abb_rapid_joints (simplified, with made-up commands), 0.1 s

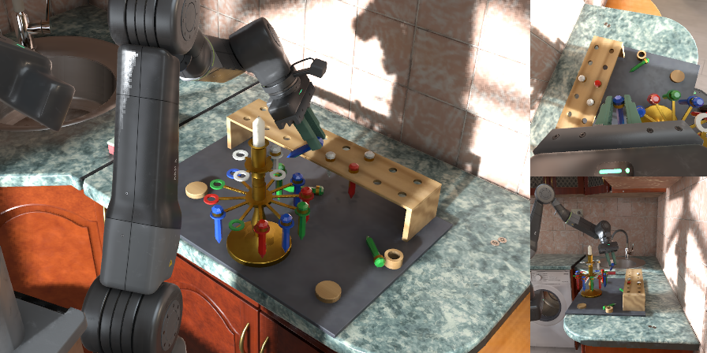R joints -7 31 88 -35 62 111, 579 -100 210, 12 -49 -86, -99 -8 -9, 20. Torso joints 496. Base. Camera -538 -454 996, 74 30 -60, 38 -92 0
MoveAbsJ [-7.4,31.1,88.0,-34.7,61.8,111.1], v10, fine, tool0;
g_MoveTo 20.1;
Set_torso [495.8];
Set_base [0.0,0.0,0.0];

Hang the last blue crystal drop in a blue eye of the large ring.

MoveAbsJ [-15.9,29.0,94.0,-50.8,68.2,120.6], v800, fine, tool0;
g_MoveTo 0.0;
